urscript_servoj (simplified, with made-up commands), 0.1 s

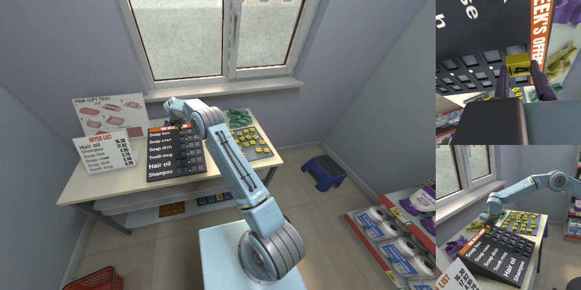R joints -18 61 10 53 -34 62 -77, 745 254 141, 26 0 -97, 97 0 26, 32. Torso joints 524. Camera 19 169 732, 67 -14 -73, -21 -98 0
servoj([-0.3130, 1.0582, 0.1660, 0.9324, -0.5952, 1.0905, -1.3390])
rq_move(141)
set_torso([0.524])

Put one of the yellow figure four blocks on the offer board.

servoj([-0.3157, 1.0902, 0.1646, 0.9018, -0.5957, 1.0842, -1.3375])
rq_move(255)
